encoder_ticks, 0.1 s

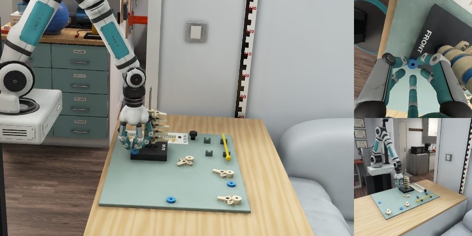R joints -18 19 132 3 27 45, 434 125 73, 3 3 -100, 86 -50 1, 37, tips 0 -27 147, 26 -8 146, 15 21 146, -16 21 147, -25 -8 146. Torso joints 691. Base. Camera 529 -1547 802, 3 94 -35, 100 -1 6
1848,2264,3549,2080,2351,2564,37,0,-27,147,26,-8,146,15,21,146,-16,21,147,-25,-8,146,691,0,0,2048

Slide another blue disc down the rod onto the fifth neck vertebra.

1848,2282,3548,2082,2334,2561,37,0,-27,147,26,-9,146,15,21,146,-15,21,147,-25,-8,146,691,0,0,2048
